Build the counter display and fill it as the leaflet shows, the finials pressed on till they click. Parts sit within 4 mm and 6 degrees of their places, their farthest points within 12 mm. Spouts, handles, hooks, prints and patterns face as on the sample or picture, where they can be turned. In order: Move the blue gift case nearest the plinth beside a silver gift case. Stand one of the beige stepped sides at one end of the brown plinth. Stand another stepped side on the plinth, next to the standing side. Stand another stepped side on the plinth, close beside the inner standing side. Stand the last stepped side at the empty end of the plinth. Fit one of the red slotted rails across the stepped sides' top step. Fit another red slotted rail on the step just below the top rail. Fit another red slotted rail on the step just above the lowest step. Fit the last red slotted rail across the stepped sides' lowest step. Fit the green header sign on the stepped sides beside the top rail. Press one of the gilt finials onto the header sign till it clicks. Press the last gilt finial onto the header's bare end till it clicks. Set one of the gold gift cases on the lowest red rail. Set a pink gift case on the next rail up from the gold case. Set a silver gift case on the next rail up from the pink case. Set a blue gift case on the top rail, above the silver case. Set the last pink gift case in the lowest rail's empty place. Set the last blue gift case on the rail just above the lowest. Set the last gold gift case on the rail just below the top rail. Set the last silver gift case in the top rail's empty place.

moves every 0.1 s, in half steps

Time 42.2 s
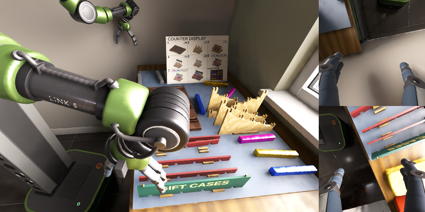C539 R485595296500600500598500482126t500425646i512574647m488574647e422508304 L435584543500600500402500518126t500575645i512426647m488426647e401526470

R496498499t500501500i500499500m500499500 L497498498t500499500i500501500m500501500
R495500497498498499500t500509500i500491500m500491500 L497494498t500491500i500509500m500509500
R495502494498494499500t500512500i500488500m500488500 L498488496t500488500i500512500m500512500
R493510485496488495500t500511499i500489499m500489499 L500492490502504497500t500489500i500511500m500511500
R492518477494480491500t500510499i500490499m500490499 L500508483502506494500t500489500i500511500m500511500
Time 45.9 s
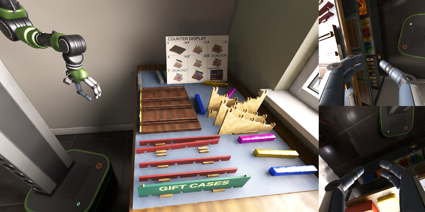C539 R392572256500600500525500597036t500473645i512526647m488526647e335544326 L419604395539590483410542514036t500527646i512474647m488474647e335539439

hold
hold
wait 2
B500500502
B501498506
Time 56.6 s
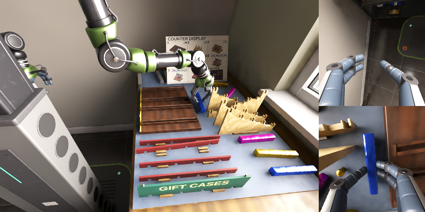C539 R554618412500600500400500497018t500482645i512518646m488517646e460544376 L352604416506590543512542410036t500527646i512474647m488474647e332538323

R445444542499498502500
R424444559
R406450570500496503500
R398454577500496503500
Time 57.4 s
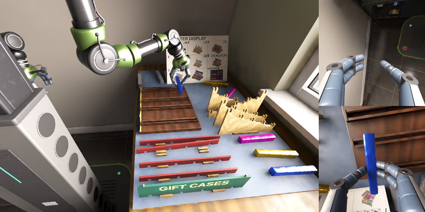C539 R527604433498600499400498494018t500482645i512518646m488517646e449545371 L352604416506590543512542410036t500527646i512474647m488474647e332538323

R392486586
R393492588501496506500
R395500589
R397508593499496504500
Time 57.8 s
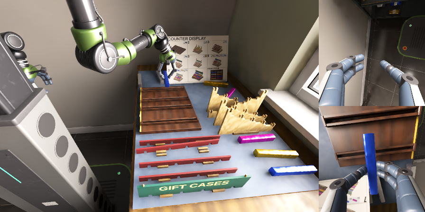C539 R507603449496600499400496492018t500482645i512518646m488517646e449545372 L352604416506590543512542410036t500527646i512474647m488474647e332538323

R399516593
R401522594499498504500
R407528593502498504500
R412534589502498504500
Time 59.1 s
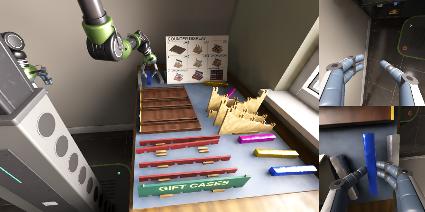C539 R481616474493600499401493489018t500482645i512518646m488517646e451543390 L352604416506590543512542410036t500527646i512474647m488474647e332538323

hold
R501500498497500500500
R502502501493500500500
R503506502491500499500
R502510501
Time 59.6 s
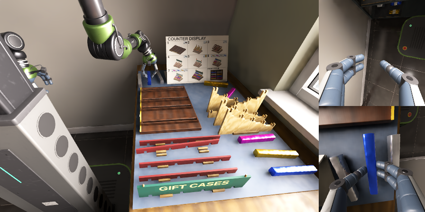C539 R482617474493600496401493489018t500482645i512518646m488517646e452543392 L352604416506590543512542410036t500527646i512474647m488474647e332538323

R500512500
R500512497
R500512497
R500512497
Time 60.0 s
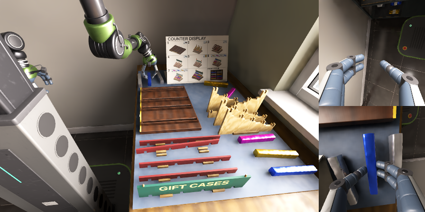C539 R482619475494600495401493489018t500482645i512518646m488517646e452542393 L352604416506590543512542410036t500527646i512474647m488474647e332538323

R501514498
R500514500
R500512497
hold
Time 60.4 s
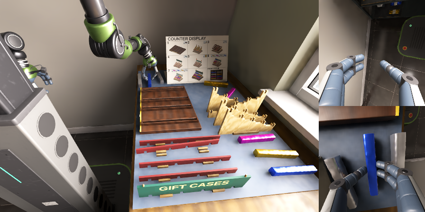C539 R482621475494600495401493490018t500482645i512518646m488517646e452542394 L352604416506590543512542410036t500527646i512474647m488474647e332538323

R500498497
hold
hold
hold
hold
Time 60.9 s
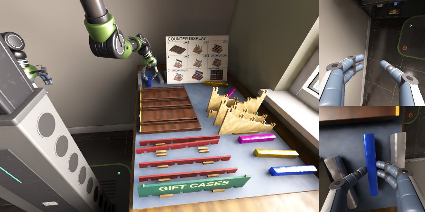C539 R482621475494600495401493489018t500482645i512518646m488517646e452542394 L352604416506590543512542410036t500527646i512474647m488474647e332538323

hold
R498500499t500508498m500493498
Rt500504499i500497499m500497499
Rt500499500i500501500m500501500
Rt500498500i500502500m500502500
Rt500498500i500502500m500502500
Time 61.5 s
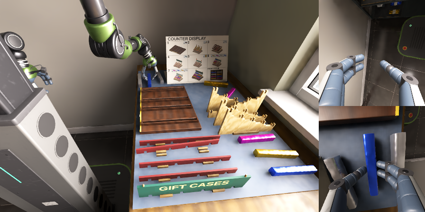C539 R482622475494600495401493490022t500480645i512519647m488519646e452542394 L352604416506590543512542410036t500527646i512474647m488474647e332538323

hold
Rt500499500i500501500m500501500
R501490498i500501500m500501500
R501480498t500499500i500501500m500501500
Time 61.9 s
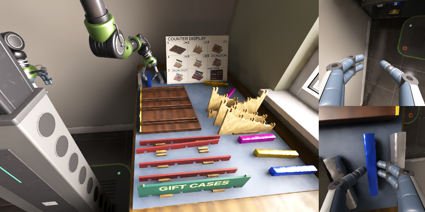C539 R482621475494600495401493489025t500479645i512521647m488520646e452542394 L352604416506590543512542410036t500527646i512474647m488474647e332538323

R507464493500502500500t500499500i500501500m500501500
R519450484500506500500t500499500m500501500
R537442465502514501500t500499500
R554442445502522501500
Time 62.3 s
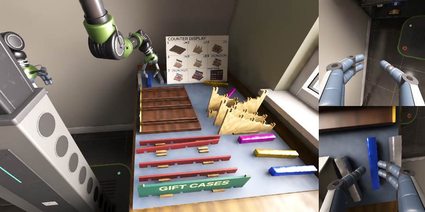C539 R484615473494600495401493492027t500478645i512522647m488521646e452543391 L352604416506590543512542410036t500527646i512474647m488474647e332538323

R571442428503528500500
R581446413503534500500t500501500i500498500m500499500
R589446406503536500500
R592448406503538500500t500500501i500499500
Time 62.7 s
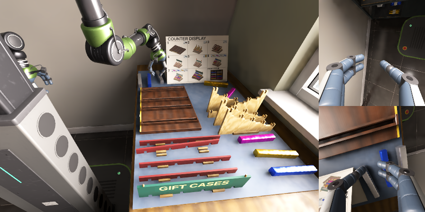C539 R497606461493600498401493510026t500478645i512520647m488521646e452544383 L352604416507590543512542410036t500527646i512474647m488474647e332538323

R593450404501538498500t500502500i500498500m500499500
R593450404501538498500t500501500i500499500
R591452403501538498500t500503499i500498500m500498500
R591452403504538498500t500501500i500499500m500500501
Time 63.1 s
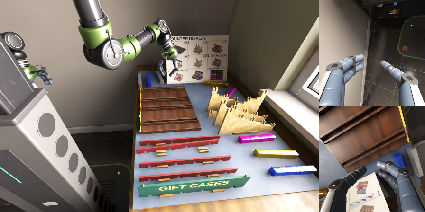C539 R512598446493600501405493530023t500479645i512519647m488520646e453545378 L352604416507590543512542410036t500527646i512474647m488474647e332538323

R591454403502538497500i500501500m500499500
R592454401502538497500i500501500
R594456402501538498500
R594458402501538498500
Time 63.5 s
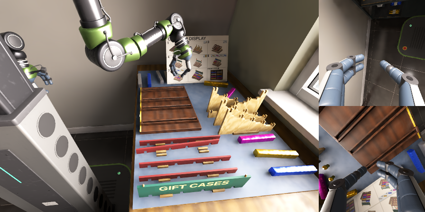C539 R528590430494600505414493550022t500480645i512519647m488519646e455545377 L352604416507590543512542410036t500527646i512474647m488474647e332538323

R594460402502538497500
R594462402502540497500
R595466401502540497500
R596468399501540496500
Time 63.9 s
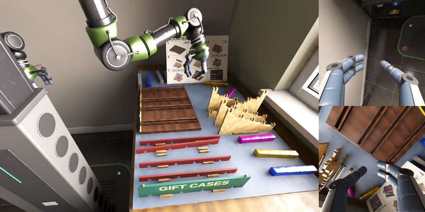C539 R543584415496600508427492567022t500480645i512519647m488519646e461544378 L352604416506590543512542410036t500527646i512474647m488474647e332538323

R596476399500538497500
R596480399500538497500
R598490400500538497500
R598496400501540496500
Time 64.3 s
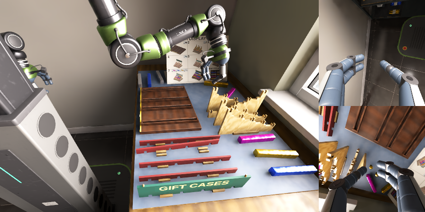C539 R560581399499600509443492582022t500480645i512519647m488519646e471542379 L352604416506590543512542410036t500527646i512474647m488474647e332538323

R600506401501540496500
R597516402501540496500
R596526404499538494500
R594536405499538494500
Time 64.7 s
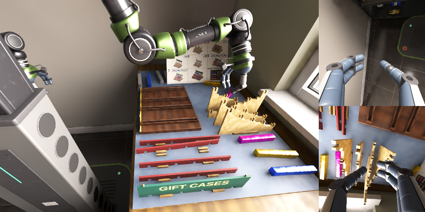C539 R576584384503600509462493592022t500480645i512519647m488519646e484538377 L352604416506590543512542410036t500527646i512474647m488474647e332538323

R591544410498536496500
R588550415498536496500
R575554426498530496500
R560556440500524497500
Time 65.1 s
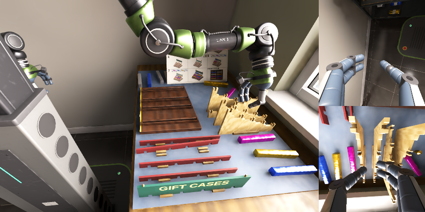C539 R591592370506600507481494598022t500480645i512519647m488519646e499530375 L352604416506590543512542410036t500527646i512474647m488474647e332538323

R539550459500516497500
R521542478
R506528492
R500514497
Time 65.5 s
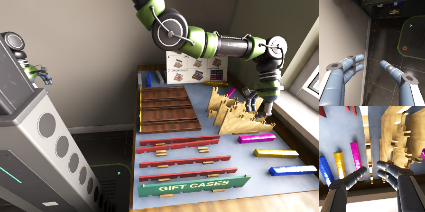C539 R597599365508599507488494599022t500480645i512519647m488519646e506525373 L352604416506590543512542410036t500527646i512474647m488474647e332538323

hold
hold
hold
hold
R498506499500502500500
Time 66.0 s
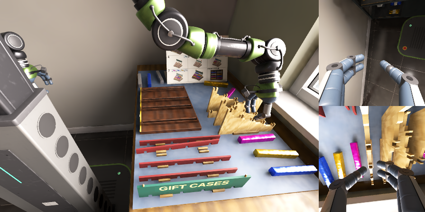C539 R597600365508599507488494599022t500480645i512519647m488519646e506525373 L352604416506590543512542410036t500527646i512474647m488474647e332538323

R497514498
R495526497
R495536497
R495542497
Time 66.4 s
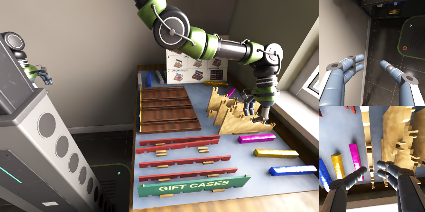C539 R596605365508599507489494599022t500480645i512519647m488519646e507524373 L352604416506590543512542410036t500527646i512474647m488474647e332538323

R497542498
R497536498498500499500
R496528499
hold
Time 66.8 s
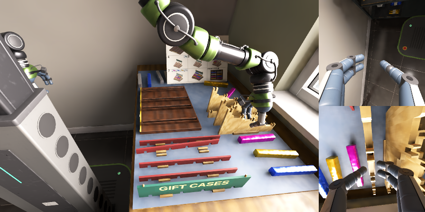C539 R596611364508599506489495599022t500480645i512519647m488519646e510522373 L352604416506590543512542410036t500527646i512474647m488474647e332538323

hold
hold
Rt500504500i500496500m500496500
Rt500505500i500495500
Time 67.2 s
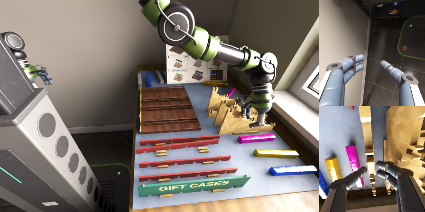C539 R596611364508599506489495599019t500482645i512518647m488518646e510522374 L352604416506590543512542410036t500527646i512474647m488474647e332538323

Rt500505500i500495500m500495500
Rt500505500i500495500m500495500
R498498499t500505500i500495500m500495500
Rt500505500i500495500m500495500
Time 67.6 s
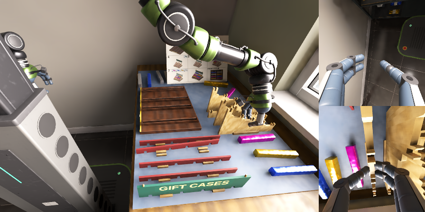C539 R596612364508599506489495599007t500488646i512512647m488512647e510522374 L352604416506590543512542410036t500527646i512474647m488474647e332538323

Rt500505500i500495500m500495500
Rt500506497i500495498m500496498
Rt500519490i500485493m500486493
Rt500530481i500476487m500477487
